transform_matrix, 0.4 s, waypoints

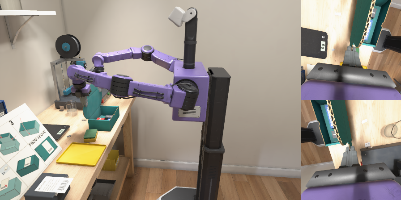R 636 -189 184, 0 24 -97, 100 -1 0, 2. L 636 60 184, 0 -24 -97, -100 -1 0, 2. Base. Camera 121 1158 670, 11 -92 -37, -99 -12 -1
right matrix: 0.011 1.000 0.002 0.636 0.971 -0.011 0.238 -0.189 0.238 -0.001 -0.971 0.184; gripper: 0.002
left matrix: 0.012 -1.000 -0.001 0.636 -0.970 -0.011 -0.243 0.060 0.243 0.003 -0.970 0.184; gripper: 0.002
base: 0.000 0.000 0.000

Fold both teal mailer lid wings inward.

right matrix: 0.412 0.905 0.104 0.624 0.880 -0.425 0.214 -0.186 0.238 0.003 -0.971 0.185; gripper: 0.000
left matrix: 0.410 -0.906 0.105 0.624 -0.879 -0.424 -0.219 0.057 0.243 -0.003 -0.970 0.184; gripper: 0.000
